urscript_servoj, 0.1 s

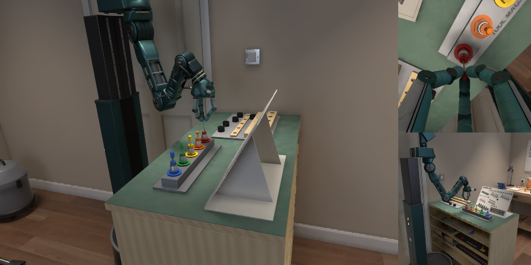R joints 26 19 123 21 -109 159, 441 -137 1007, -4 0 -100, -99 -13 4, 7, tips 0 -11 152, 10 6 152, -11 6 152. Torso joints 730. Base. Camera 905 -1141 1332, -41 85 -33, 91 42 -7
servoj([0.4501, 0.3382, 2.1485, 0.3623, -1.8947, 2.7810])
rq_move(243)
set_thumb([0.000, -0.011, 0.152])
set_index([0.010, 0.006, 0.152])
set_middle([-0.011, 0.006, 0.152])
set_torso([0.730])
set_base([0.000, 0.000, 0.0000])

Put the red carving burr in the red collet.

servoj([0.4505, 0.3226, 2.1384, 0.3592, -1.8701, 2.7708])
rq_move(255)
set_thumb([0.000, -0.003, 0.148])
set_index([0.000, -0.002, 0.146])
set_middle([-0.001, 0.000, 0.146])
set_base([0.000, 0.000, -0.0004])
